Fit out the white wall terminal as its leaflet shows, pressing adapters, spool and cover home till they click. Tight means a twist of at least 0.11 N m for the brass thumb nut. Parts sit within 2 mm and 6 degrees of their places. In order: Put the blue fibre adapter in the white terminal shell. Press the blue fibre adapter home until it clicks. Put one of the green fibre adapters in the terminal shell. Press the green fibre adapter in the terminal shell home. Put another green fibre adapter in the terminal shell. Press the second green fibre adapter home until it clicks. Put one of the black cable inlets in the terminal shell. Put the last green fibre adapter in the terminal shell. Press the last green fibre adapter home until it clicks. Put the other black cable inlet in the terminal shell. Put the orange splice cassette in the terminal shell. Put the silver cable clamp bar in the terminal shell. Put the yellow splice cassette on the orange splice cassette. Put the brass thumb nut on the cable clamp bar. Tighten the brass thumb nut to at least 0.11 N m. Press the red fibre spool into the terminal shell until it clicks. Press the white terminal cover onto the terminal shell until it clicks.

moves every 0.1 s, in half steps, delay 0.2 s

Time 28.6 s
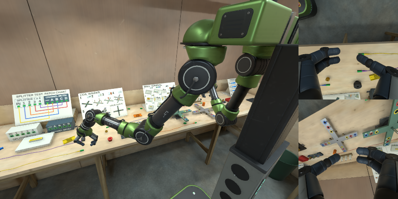C525 R634618519500592539400503492035t500473629i512526630m488526630e631620429 L395660406498600499403498477036t500527629i512474631m488475631e493607377

B513541493
B514546493
B515550493
B516554492
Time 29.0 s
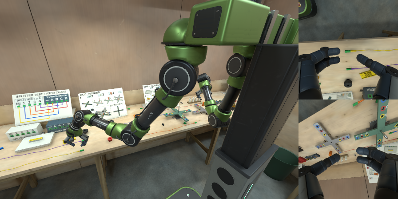C525 R622618515500592539400503493035t500473629i512526630m488526630e619620425 L381659405498600499402498479036t500527629i512474631m488475631e481607375

B518557492
B519560491
B519562491
B519564490
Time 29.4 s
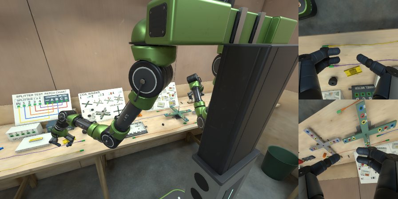C525 R598618507501592539400503496035t500473629i512526630m488526630e590620417 L354660404498600499402498482036t500527629i512474631m488475631e451607371

B520566490
B521568490
B522569490
B522569489
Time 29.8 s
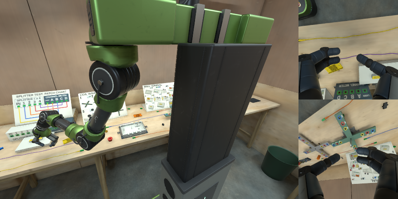C525 R573618500503592539400503499035t500473629i512526630m488526630e563620410 L326660404498600499401498485036t500527629i512474631m488475631e422607368

B522569489
B521569490
B521569490
B520567490
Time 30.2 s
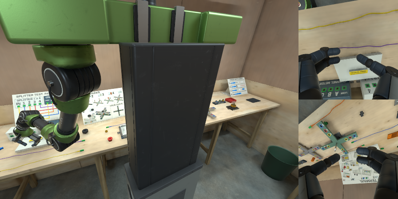C525 R549618494504592539400503502035t500473629i512526630m488526630e541620405 L300660405498600499401498487036t500527629i512474631m488475631e399607367

B520565490
B519563491
B519561491
B518558491
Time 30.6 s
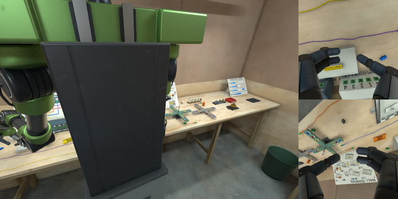C525 R521618487505592539400503505035t500473629i512526630m488526630e505620398 L269660407498600499400498491036t500527629i512474631m488475631e362607365

B517555492
B516552493
B515548493
B513543493
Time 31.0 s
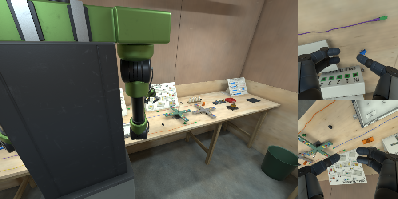C525 R501618483506592539400503508035t500473629i512526630m488526630e487620395 L248660409498600499400498493036t500527629i512474631m488475631e343607365

B511538494
B510534495
B509529496
B507524496
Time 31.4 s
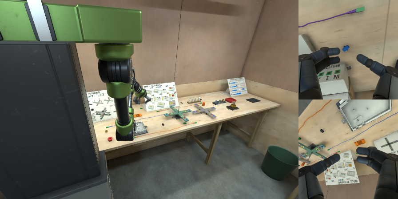C525 R484618480507592539401503510035t500473629i512526630m488526630e464620392 L228660411498600500400498495036t500527629i512474631m488475631e320607365

B506519497
B504513498
B502507499
hold
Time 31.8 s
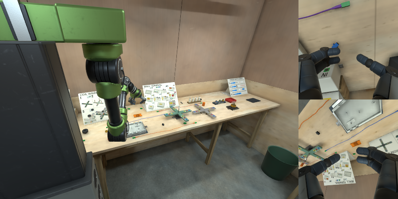C525 R476618479507592539401503511035t500473629i512526630m488526630e456620391 L220660412498600500400498496036t500527629i512474631m488475631e311607365

hold
hold
hold
hold
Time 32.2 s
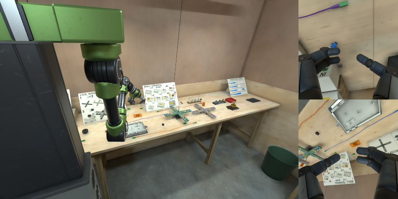C525 R476618479507592539401503511035t500473629i512526630m488526630e455620391 L220660412498600500400498496036t500527629i512474631m488475631e311607365

R489516507499504504500 L504502501500490500500
R480536514498506506500 L510502502500480500500
R467560526496510509500 L518504504500468500500
R460576534495514513500 L521506506500460500500
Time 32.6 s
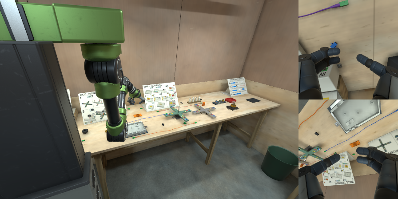C525 R474620480506592538401502512035t500473629i512526630m488526630e455620391 L220660412498600500400498491036t500527629i512474631m488475631e311607366

R452584537496516516500 L524508509500454500500
R447586538498518516500 L524508509500452500500
R445584537501520515500 L524508509500452500500
R443580538503520516500 L525508507500452500500
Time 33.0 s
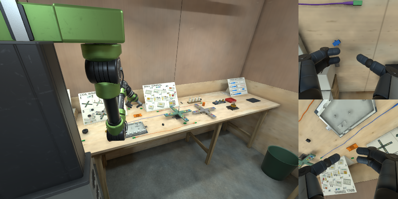C525 R467633486503593535402495521035t500473629i512526630m488526630e454620393 L224662414498600499405498468036t500527629i512474631m488475631e311606368

R444578537503522516500 L525508507500452500500
R442576536503522516500 L525510507500450500500
R438574534505524515500 L524514509500450500500
R439568533505526515500 L525518507498452499500
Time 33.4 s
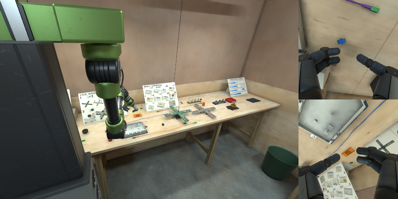C525 R457647492499593536406486532035t500473629i512526630m488526630e453619396 L228663415498600499418498443036t500527629i512474631m488475631e310605371

R448554525504524512500 L521518506497460501500
R459538519503518510500 L516514504497470501500
R475520510502512507500 L510510502500482500500
L507504498
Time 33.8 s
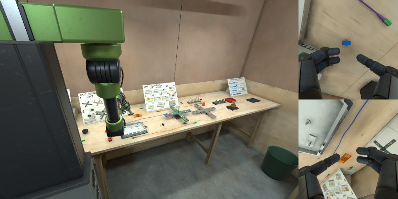C525 R447657497498592539413479544035t500473629i512526630m488526630e451618400 L231667417498600498434497425036t500527629i512474631m488475631e309602375

hold
R501500498
hold
hold
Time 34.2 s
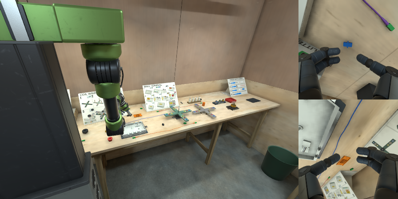C525 R446658498497592539414478547035t500473629i512526630m488526630e450618401 L232667417499600498437498422036t500527629i512474631m488475631e309602375

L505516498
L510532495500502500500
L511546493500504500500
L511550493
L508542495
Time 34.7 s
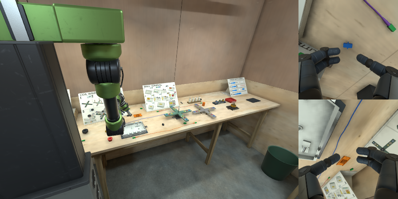C525 R446658498497592539414478547035t500473629i512526630m488526630e450618401 L232671416499600498437498423036t500527629i512474631m488475631e309602375

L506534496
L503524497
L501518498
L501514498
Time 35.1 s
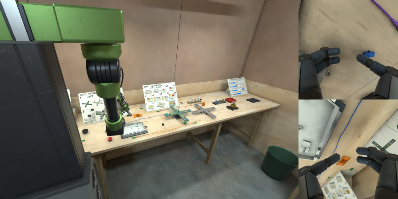C525 R446658498497592539414478547035t500473629i512526630m488526630e450618401 L233677416499600498436498424036t500527629i512474631m488475631e309602375

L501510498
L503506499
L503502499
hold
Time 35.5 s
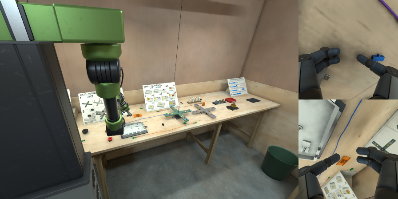C525 R446658498497592539414478547035t500473629i512526630m488526630e450618401 L233680416499600498436498424036t500527629i512474631m488475631e308602376

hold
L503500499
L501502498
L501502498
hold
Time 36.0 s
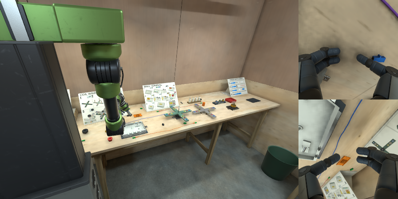C525 R446658498497592539414478547035t500473629i512526630m488526630e450618401 L233681416499600498436498424036t500527629i512474631m488475631e308601376

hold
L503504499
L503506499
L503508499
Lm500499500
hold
